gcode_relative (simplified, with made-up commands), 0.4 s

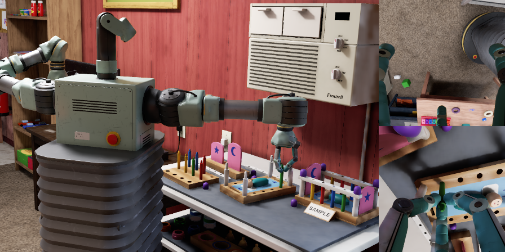R 364 -552 116, 0 0 -100, -5 100 0, 6, tips 0 -10 146, 10 6 146, -10 5 146. L 369 372 288, 0 0 -100, 0 -100 0, 142, tips 0 82 147, 71 -41 147, -71 -41 147. Base. Camera -1393 -652 669, 94 25 -23, 26 -97 2

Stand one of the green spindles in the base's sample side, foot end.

T1 G91 G1 X0.2 Y0.4 Z-10.0 A0.0 B0.0 C0.0 S2.0
